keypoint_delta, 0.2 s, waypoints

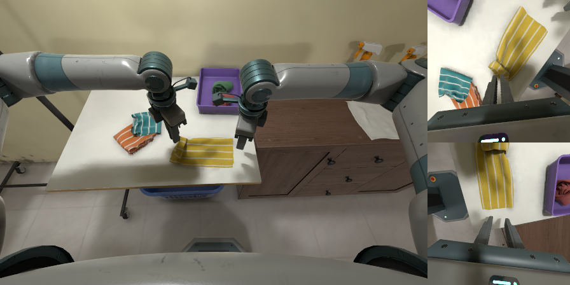R 93 515 353, 0 99 11, 26 -10 96, 34. L -134 526 374, -1 100 2, 63 2 -78, 10. Base. Head 0 56. Camera 1444, 0 83 56, 100 0 0

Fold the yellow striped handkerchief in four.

R500500500 L512506506509499497494500496 B500500500 E501499
